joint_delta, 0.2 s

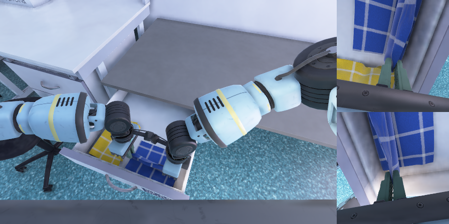R joints 120 10 -126 111 84 -51 30, 338 -15 711, -13 8 -99, 93 -33 -15, 4. L joints 102 35 -103 109 77 -76 -35, 401 145 710, -14 2 -99, -93 35 14, 9. Torso joints 375. Base. Head 0 54. Camera 198 0 1266, 58 0 -81, 0 -100 0

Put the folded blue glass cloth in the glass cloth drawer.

R483510497470514508461502 L490480500455509502476496 B500500500
